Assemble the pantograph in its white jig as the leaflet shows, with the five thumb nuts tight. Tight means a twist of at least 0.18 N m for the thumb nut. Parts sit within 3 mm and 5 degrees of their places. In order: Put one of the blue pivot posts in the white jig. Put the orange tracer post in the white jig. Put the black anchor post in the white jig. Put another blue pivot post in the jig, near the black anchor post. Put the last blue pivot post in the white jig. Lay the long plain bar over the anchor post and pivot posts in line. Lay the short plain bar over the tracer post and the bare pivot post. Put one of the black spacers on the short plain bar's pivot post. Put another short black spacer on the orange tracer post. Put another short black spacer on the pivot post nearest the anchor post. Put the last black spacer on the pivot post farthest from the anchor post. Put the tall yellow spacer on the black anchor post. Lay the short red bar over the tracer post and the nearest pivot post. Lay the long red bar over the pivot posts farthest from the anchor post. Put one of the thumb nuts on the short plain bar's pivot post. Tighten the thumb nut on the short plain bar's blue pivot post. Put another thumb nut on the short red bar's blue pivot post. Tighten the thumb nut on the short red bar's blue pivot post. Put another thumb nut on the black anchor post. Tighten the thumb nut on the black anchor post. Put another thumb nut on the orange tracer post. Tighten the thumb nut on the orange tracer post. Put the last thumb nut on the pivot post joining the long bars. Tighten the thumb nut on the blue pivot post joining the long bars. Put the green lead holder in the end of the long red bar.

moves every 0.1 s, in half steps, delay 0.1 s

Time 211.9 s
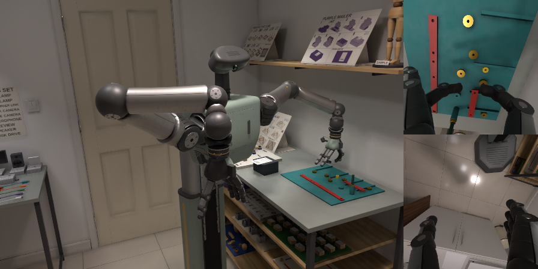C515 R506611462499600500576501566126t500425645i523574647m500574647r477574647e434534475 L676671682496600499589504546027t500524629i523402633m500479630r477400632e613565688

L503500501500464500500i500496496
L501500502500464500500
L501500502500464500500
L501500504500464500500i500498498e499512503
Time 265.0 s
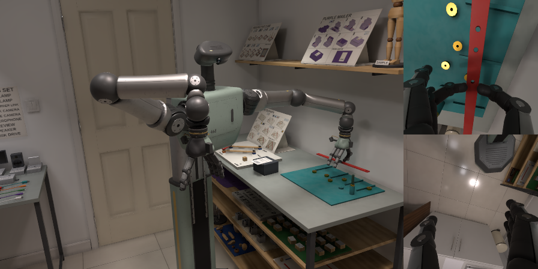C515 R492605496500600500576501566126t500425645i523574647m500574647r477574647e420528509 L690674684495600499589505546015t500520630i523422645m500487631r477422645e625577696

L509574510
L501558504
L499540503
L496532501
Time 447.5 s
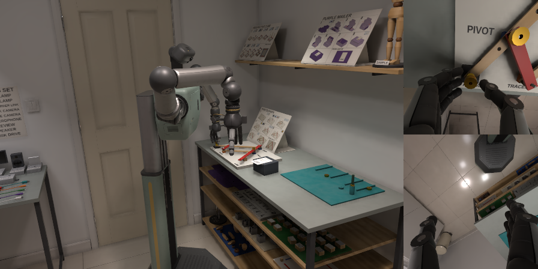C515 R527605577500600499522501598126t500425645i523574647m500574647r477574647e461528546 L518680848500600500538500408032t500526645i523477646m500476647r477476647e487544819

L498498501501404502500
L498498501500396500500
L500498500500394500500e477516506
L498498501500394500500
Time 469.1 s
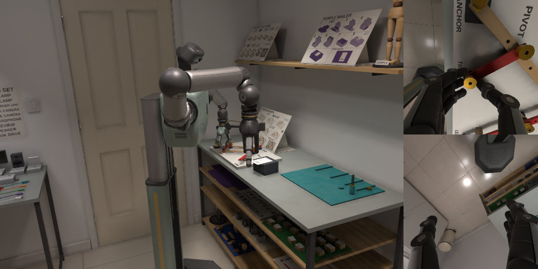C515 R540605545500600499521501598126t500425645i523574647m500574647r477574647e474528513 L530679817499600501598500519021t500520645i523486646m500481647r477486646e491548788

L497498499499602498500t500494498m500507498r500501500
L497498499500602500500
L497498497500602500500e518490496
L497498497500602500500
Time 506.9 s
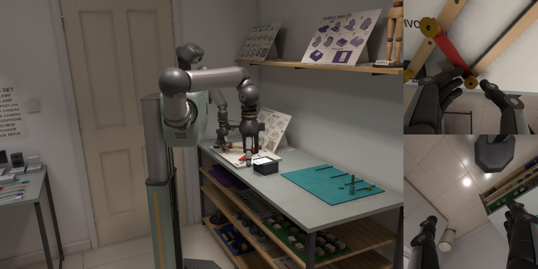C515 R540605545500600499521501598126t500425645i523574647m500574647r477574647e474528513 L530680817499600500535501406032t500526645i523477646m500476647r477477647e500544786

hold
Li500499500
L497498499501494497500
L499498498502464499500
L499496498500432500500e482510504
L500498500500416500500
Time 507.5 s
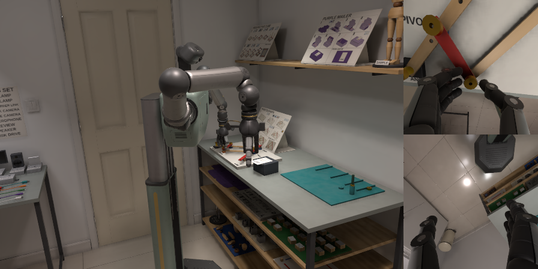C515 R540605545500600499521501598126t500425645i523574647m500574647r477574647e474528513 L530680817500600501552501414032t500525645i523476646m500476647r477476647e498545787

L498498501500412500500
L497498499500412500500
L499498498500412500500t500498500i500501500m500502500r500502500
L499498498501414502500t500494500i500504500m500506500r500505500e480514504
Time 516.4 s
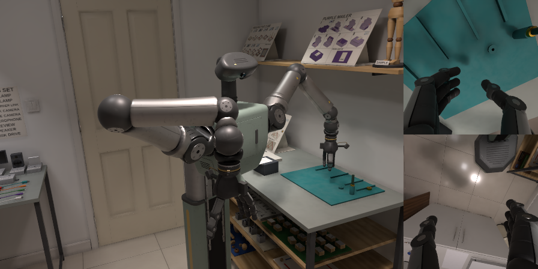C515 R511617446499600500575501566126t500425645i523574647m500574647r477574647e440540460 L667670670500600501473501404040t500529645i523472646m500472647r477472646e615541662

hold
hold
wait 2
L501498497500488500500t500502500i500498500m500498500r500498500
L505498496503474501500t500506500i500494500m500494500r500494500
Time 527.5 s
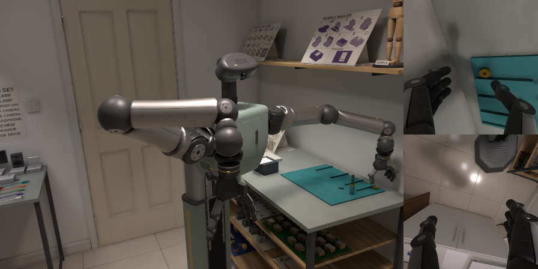C515 R511617446499600500575501566126t500425645i523574647m500574647r477574647e439540460 L724682644515593532403520488076t500548645i523454646m500455647r477454646e647590640

L490474501500524500500
L485476501500530500500
L485484499500534500500
L487490500500536500500
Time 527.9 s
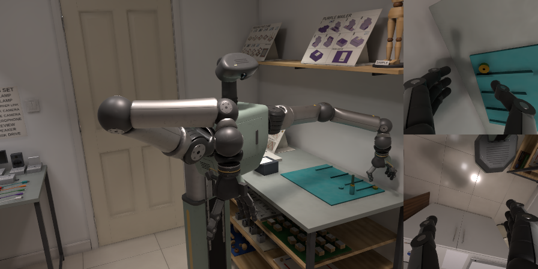C515 R511617446499600500575501566126t500425645i523574647m500574647r477574647e439540460 L723678644521593529402520505076t500548645i523454646m500455647r477454646e642587649

L487492500500536500500
L487494500500536500500
L486494502500536500500
L486494502500536500500
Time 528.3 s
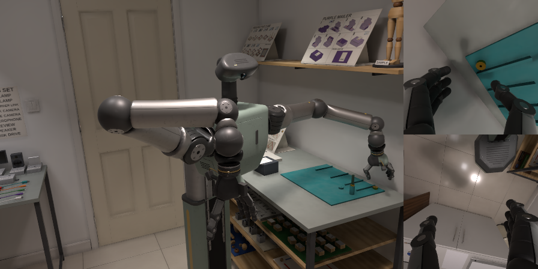C515 R511617446499600500575501566126t500425645i523574647m500574647r477574647e439540460 L721677644527593524406520528076t500548645i523454646m500455647r477454646e638585655

L488494502499536498500
L487496500497536499500
L487496500498536501500e479496526
L487494500500536500500
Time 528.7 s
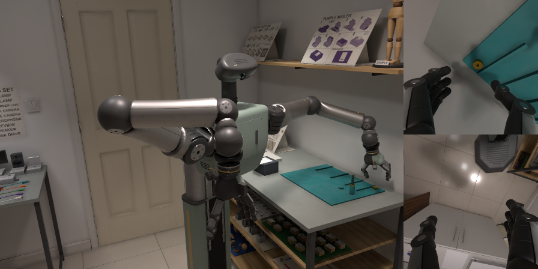C515 R511617446499600500575501566126t500425645i523574647m500574647r477574647e440540460 L719677644533593514419520555076t500548645i523454646m500455647r477454646e632582662

L488494502500536500500
L486496502500536500500
L487496500500536500500
L487496500500536500500
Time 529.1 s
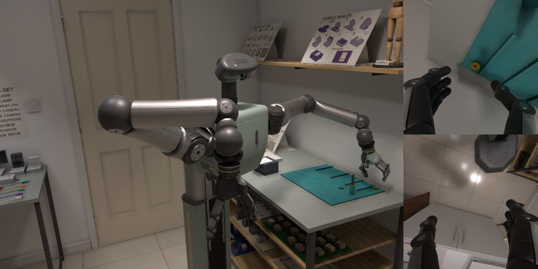C515 R511617446499600500575501566126t500425645i523574647m500574647r477574647e440540460 L717676644535594505437519575076t500548645i523454646m500455647r477454646e627580666

L490496501498538501500
L490496501498536501500
L488498502499536498500
L488498502499536498500
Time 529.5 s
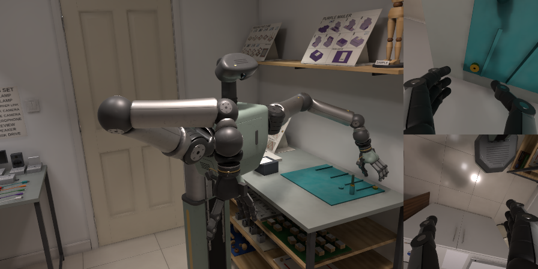C515 R511617446499600500575501566126t500425645i523574647m500574647r477574647e440540460 L715676644535594495460519589076t500548645i523454646m500455647r477454646e624578669

L488496502500536500500
L489496499500536500500
L490498501500536500500
L488498502500536500500
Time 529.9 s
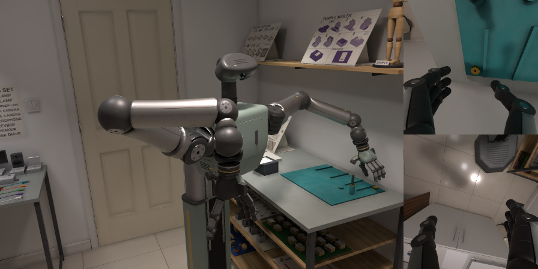C515 R511617446499600500575501566126t500425645i523574647m500574647r477574647e440540460 L713676644532594486486519597076t500548645i523454646m500455647r477454646e623576670

L487498500500536500500e500502500
L489496499500536500500e502506499
L489496499500536500500e505502496
L488498502500536500500
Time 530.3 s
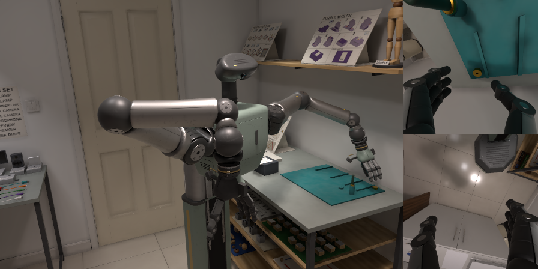C515 R511617446499600500575501566126t500425645i523574647m500574647r477574647e440540460 L711676643527594478512519597076t500548645i523454646m500455647r477454646e623576669

L488500502500536500500
L489500499500536500500
L489498499500536500500
L489498499500536500500
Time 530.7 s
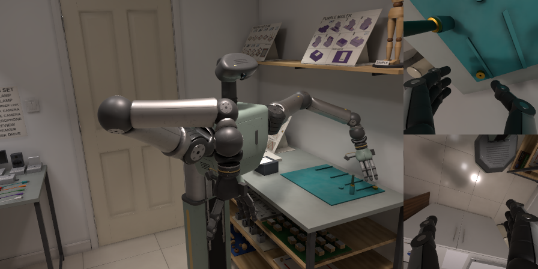C515 R511617446499600500575501566126t500425645i523574647m500574647r477574647e440540460 L709676643520594472538519590076t500548645i523454646m500455647r477454646e625576668

L489498499500536500500
L489498499500536500500
L489500499500536500500
L489500499500536500500
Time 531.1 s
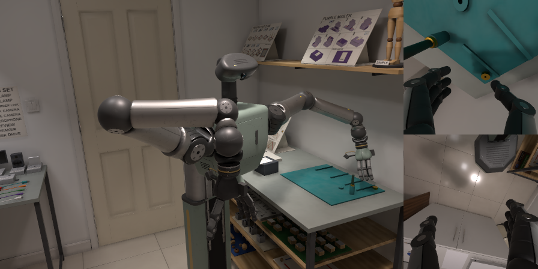C515 R511617446499600500575501566126t500425645i523574647m500574647r477574647e440540460 L707676643511594467561519577076t500548645i523454646m500455647r477454646e629576665

L489500499500536500500
L489500499500536500500
L489500499500536500500
L489500499500536500500
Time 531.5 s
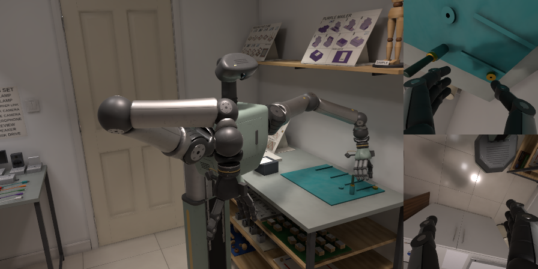C515 R511617446499600500575501566126t500425645i523574647m500574647r477574647e440540460 L705677643502594466580519557076t500548645i523454646m500455647r477454646e633579660

L489502499500536500500
L490502501500536500500
L489504499500536500500
L489504497500530500500
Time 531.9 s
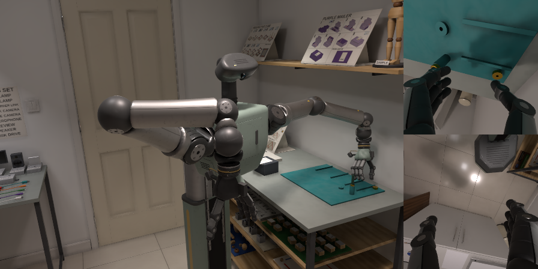C515 R511617446499600500575501566126t500425645i523574647m500574647r477574647e439540460 L703677643492594466592520534076t500548645i523454646m500455647r477454646e639586653

L489506497500522500500
L489504499500518500500
Re503498501 L491508499502516499500e517508473
L493514498500514500500e513504477
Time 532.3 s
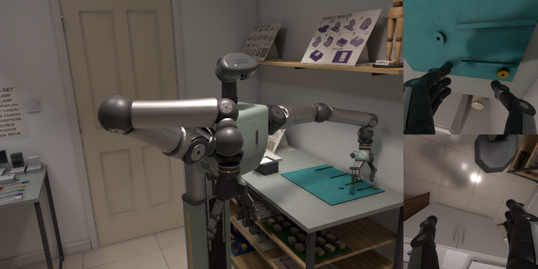C515 R511617446499600500575501566126t500425645i523574647m500574647r477574647e439540460 L701679643486594468596520518076t500548645i523454646m500455647r477454646e643590648

L495516497500510500500
hold
hold
hold
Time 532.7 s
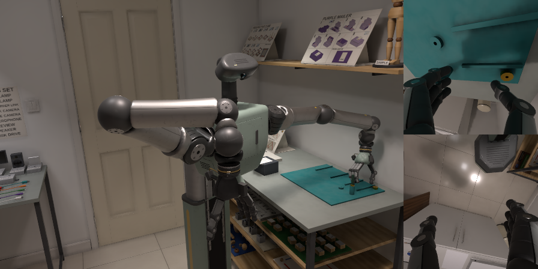C515 R511617446499600500575501566126t500425645i523574647m500574647r477574647e439540460 L701682642484594469597520512076t500548645i523454646m500455647r477454646e644591645

hold
L496514501
L499530503e503510491
L498536501
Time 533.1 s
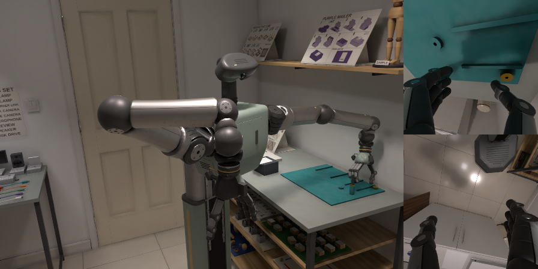C515 R511617446500600500575501566126t500425645i523574647m500574647r477574647e439540460 L700684643484594469597520513076t500548645i523454646m500455647r477454646e645592645

L499528498
L503516501
L509504503e516514465
L511502503
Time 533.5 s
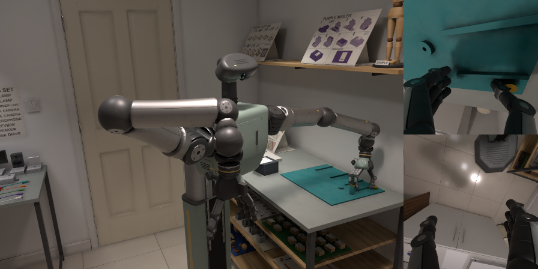C515 R511617446500600500575501566126t500425645i523574647m500574647r477574647e439540460 L701689643485594469597520512074t500546645i523454646m500455647r477454646e647595640

L513498502
L506486500t500503500
L497474499t500504500e499482509
L492464501t500502500e492470526
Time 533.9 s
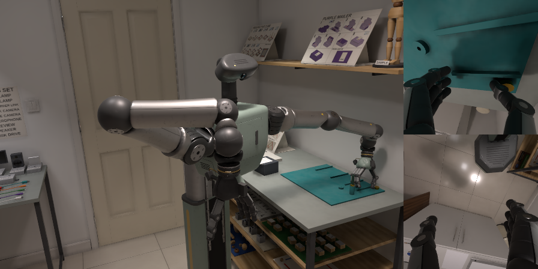C515 R512617446499600500575501566126t500425645i523574647m500574647r477574647e440540460 L704688643485594469597520512075t500547645i523454646m500455647r477454646e648595637

L492460501t500501500e494472521
L496472499
hold
hold
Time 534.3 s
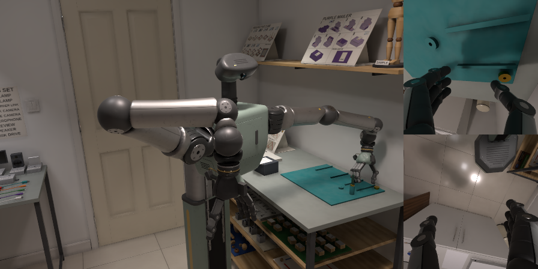C515 R511617446500600500575501566126t500425645i523574647m500574647r477574647e439540460 L703682643485594469597520513076t500548645i523454646m500455647r477454646e648591639

hold
hold
R496502501
R496508499e504508499 Le499504504
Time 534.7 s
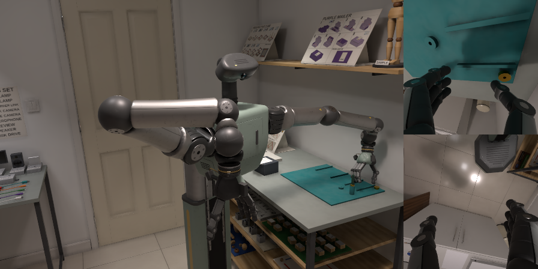C515 R511617446499600500575501566126t500425645i523574647m500574647r477574647e439540460 L704682643485594469597520513076t500548645i523454646m500455647r477454646e648591639

R496514499e502516499 L497496499e499508504
R498518501e502520499 Le500514500
R498520501e504518499 Le502514499
R496520501e502518499 Le499510503
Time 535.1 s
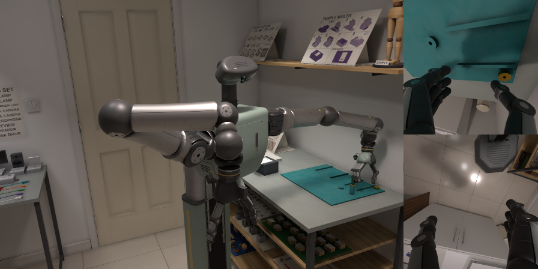C515 R511620446499600500575501566126t500425645i523574647m500574647r477574647e439544460 L704682643485594469597520513076t500548645i523454646m500455647r477454646e647593640

R496516499e502516499 Le498506507
R496512499e502512499
R498508501e504506499 L496498501
R498502501
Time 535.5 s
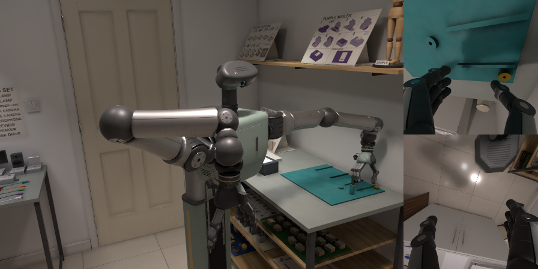C515 R511624446499600500575501566126t500425645i523574647m500574647r477574647e440547460 L703682643485594469597520513076t500548645i523454646m500455647r477454646e647595641

hold
hold
hold
L500484500504496499500t500497500i500504500m500504500r500504500
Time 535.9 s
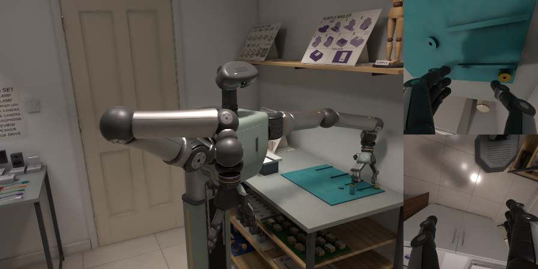C515 R511624446499600500575501566126t500425645i523574647m500574647r477574647e440547460 L703682643485594469597520513076t500548645i523454646m500455647r477454646e647595641

L506472500507490496500t500493500i500507500m500507500r500507500
L508470499507486496500t500490500i500510500m500510500r500511500
L513478500509478497500t500488500i500511500m500511500r500512500
L521486499515472495500t500489500i500512500m500512500r500512500
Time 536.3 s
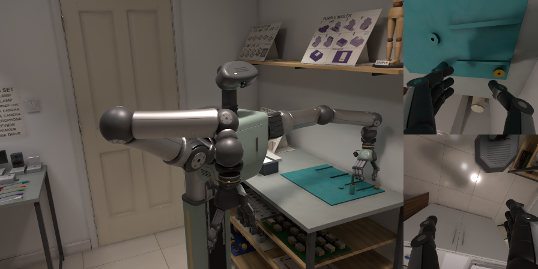C515 R511624446499600500575501566126t500425645i523574647m500574647r477574647e440548460 L705677643489595472596517521063t500542645i523461647m500462647r477462646e644592646

L523492501517468494500t500488500i500511500m500511500r500511500
L525492500517468494500t500495500i500505500m500505500r500505500
L525494500516468497500t500495500i500504500m500504500r500504500
L523498501516470499500r500501500
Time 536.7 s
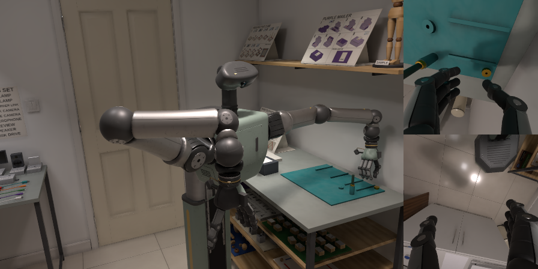C515 R511624446499600500575501566126t500425645i523574647m500574647r477574647e440547460 L712676644498599484587510548042t500531645i523472647m500472647r477472646e642591649

L523504501518468498500t500491498i500505499m500505499r500504499
L525508500519468500500t500497500i500501500m500501500r500501500
L523514499517472501500t500494499i500503500m500503500r500503500
L521522499513476502500t500501501i500499501m500499501r500499501e527496449
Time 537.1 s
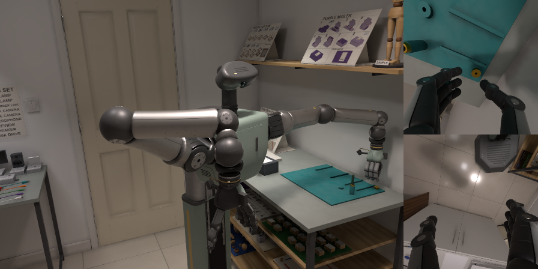C515 R511624446499600500575501566126t500425645i523574647m500574647r477574647e440547460 L718678644500600497574502567034t500526645i523475646m500475646r477475646e646590642

L513532500509482501500i500499500m500499500e520502458
L507530502r500499500e512506473
L499520503502496499500e504506488
Lt500501500e499504496
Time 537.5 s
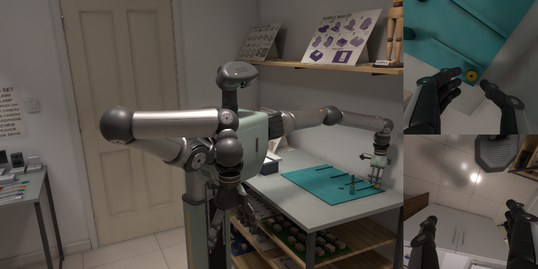C515 R512624446499600500575501566126t500425645i523574647m500574647r477574647e439547460 L720685644499600501568499573035t500527645i523474646m500474647r477474647e649591636

L496498501
hold
L497496499
hold
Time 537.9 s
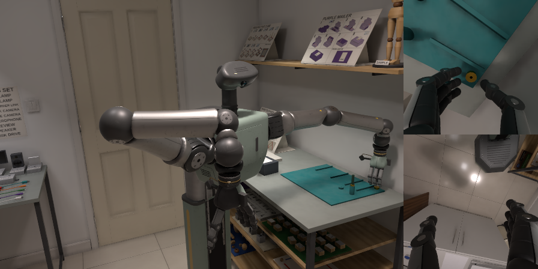C515 R511624446499600500575501566126t500425645i523574647m500574647r477574647e439547460 L720685644500600501568499573036t500528645i523474646m500474646r477474646e649591637

L497496499499500498500
L498496501
R496500501
hold
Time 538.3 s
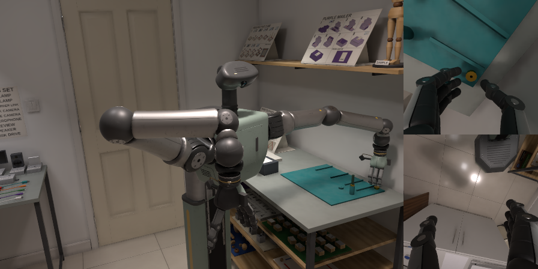C515 R511624446499600500575501566126t500425645i523574647m500574647r477574647e439547460 L720685644500600501568499573036t500528645i523474646m500474646r477474646e649591637

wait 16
L497496499
hold
hold
hold
L496498499
L496500499
L496512501
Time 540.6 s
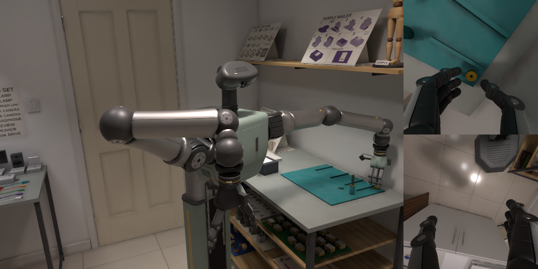C515 R511624446499600500575501566126t500425645i523574647m500574647r477574647e439548460 L720685644500600501568499573036t500528645i523474646m500474646r477474646e649591637

L496526501499500503500
L498530501
L497524499
L497512499
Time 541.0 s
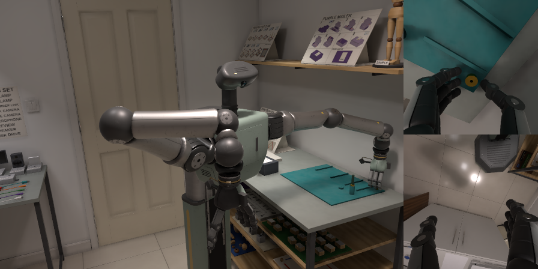C515 R512625446499600500575501566126t500425645i523574647m500574647r477574647e439548460 L720691644499600501568500573036t500528645i523474646m500474646r477474646e650594634

L496504501
hold
hold
hold
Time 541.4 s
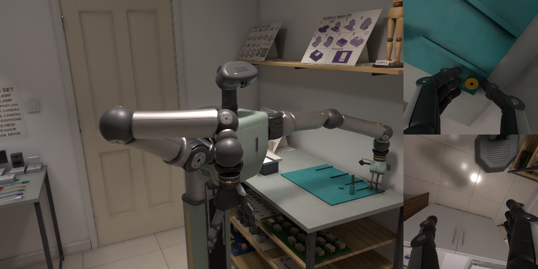C515 R511624446499600500575501566126t500425645i523574647m500574647r477574647e439548460 L720692644499600501568500573036t500527645i523474646m500474646r477474646e650595634

Lt500496500i500503500m500503500r500503500
Lt500495500i500507500m500507500r500507500
Lt500495500i500510500r500506500
Lt500494500i500505500r500505500
Lt500494500i500505500m500505500r500505500
Lt500494500
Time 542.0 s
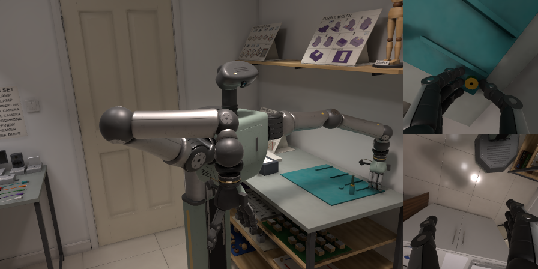C515 R511624446499600500575501566126t500425645i523574647m500574647r477574647e439548460 L720691644499600501568500573026t500524645i523482646m500480646r477480646e650594634

Lt500497499i500502500m500501500r500501500
L497498499t500493497i500503499m500503499r500502499
Lt500488495i500505498m500505498r500504498
Lm500507497
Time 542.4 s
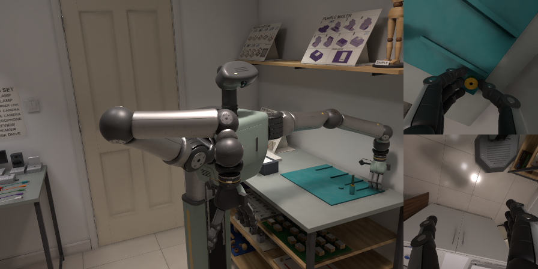C515 R511624446499600500575501566126t500425645i523574647m500574647r477574647e439548460 L720692644499600501568500573021t500520645i523485646m500481647r477484646e650595634

Lt500489497i500505499m500509497r500504499e501508497
Lt500492497m500511496e501512496
L497496503501500497500m500513497r500502500e501516497
L498496501t500493498m500513496r500502500e501514496
